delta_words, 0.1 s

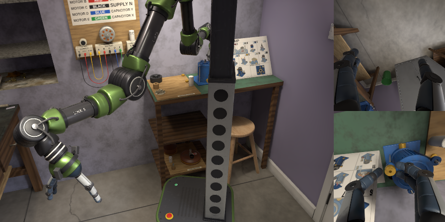R 309 643 1867, 0 100 0, -98 0 -19, 28, tips 0 -23 145, 12 22 147, -12 22 147. L -305 597 579, 0 100 0, 98 0 -19, 126, tips 0 75 145, 12 -74 147, -12 -74 147. Base. Camera 806, -2 49 87, 100 5 0

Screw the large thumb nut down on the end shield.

R right 8 down 1 away 11 open 1t500500500i500501500m500501500 L right 0 tipaway 0 B500500500
